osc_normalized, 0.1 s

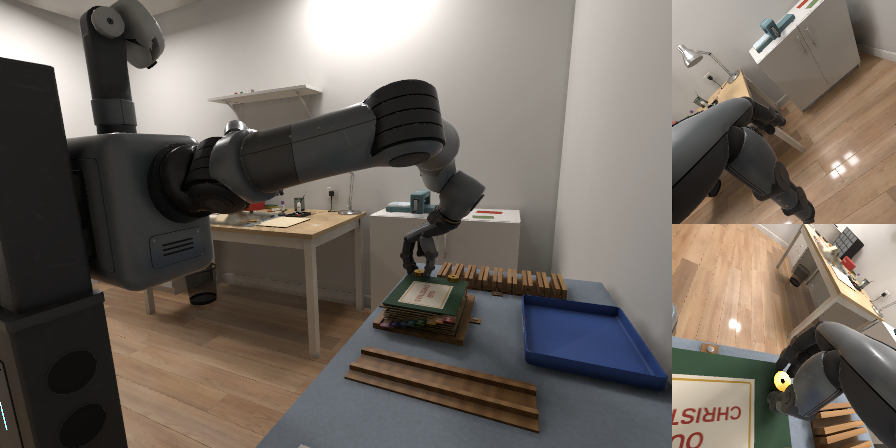R 498 -412 71, 0 0 -100, 42 91 0, 29, tips 17 24 123, 26 70 124, 6 69 124, -13 40 66. L 598 154 233, 0 0 -100, -100 0 0, 96, tips 17 13 122, 29 -106 123, 6 -107 125, -18 -107 121. Base. Camera -297 -659 348, 84 51 -19, 51 -86 -3

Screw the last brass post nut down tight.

[-0.003, -0.002, 0.000, 0.001, -0.004, 0.320, 0.39, 0.000, 0.000, 0.000, 0.000, 0.000, 0.000, 0.000, 0.000, 0.000, 0.000, 0.000, 0.000, 0.000, 0.000, 0.000, 0.000, 0.000, 0.000, -1.00, 0.000, 0.000, 0.000, 0.000, 0.000, 0.000, 0.000, 0.000, 0.000, 0.000, 0.000, 0.000, 0.000, 0.000, 0.000]
